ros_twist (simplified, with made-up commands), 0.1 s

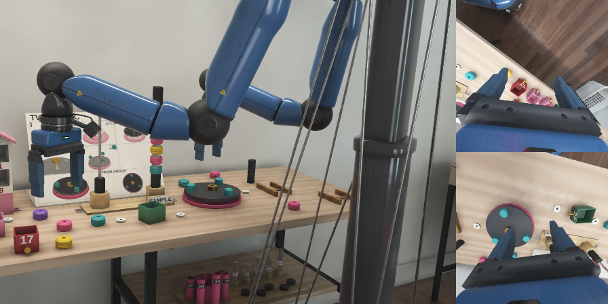R 423 -99 941, 0 0 -100, 13 99 0, 70. L 449 454 958, 0 0 -100, 0 100 0, 94. Base. Camera -376 1167 1273, 49 -85 -21, -86 -51 6

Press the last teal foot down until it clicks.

finished: true
